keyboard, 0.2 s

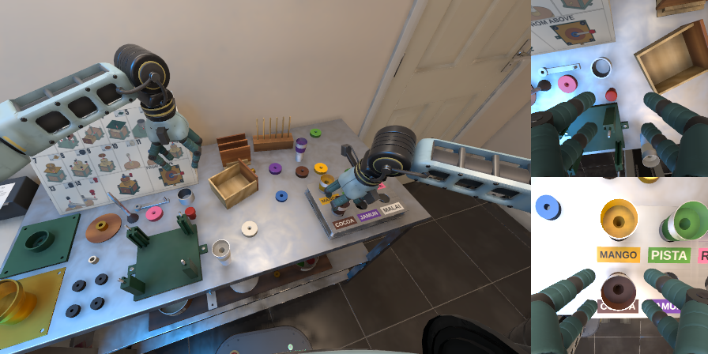R 207 467 320, -5 97 23, 95 -3 32, 48, tips 19 -32 131, 19 32 131, -19 32 131, -19 -32 131. L -212 381 376, 0 100 0, 99 0 14, 48, tips 19 32 131, 19 -32 131, -19 -32 131, -19 32 131. Base. Head -8 50. Camera 1420, 0 77 64, 100 0 0

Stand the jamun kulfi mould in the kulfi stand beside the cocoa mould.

R> a10 r12 w31 e1
